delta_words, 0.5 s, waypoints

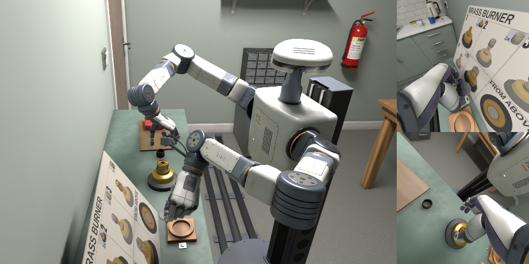R -112 638 1046, -13 99 -7, 93 15 33, 60, tips 15 9 124, 24 84 125, 6 84 125, -10 40 66, -22 39 59. L -61 634 651, -44 90 -2, -4 0 100, 3, tips 18 -33 106, 18 -58 108, 6 -45 63, -10 -43 56, -22 -42 51. Base. Camera 772, 2 49 87, 100 -5 0

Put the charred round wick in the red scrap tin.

R left 8 down 5 away 46 tipaway 5 ccw 39 tipleft 9 close 1t500500500i500501500m500501501r500500499l500500499 L left 1 up 1 away 9 cw 1 close 3t500497499i501505497m500500500r500500500l501501501 B500500500
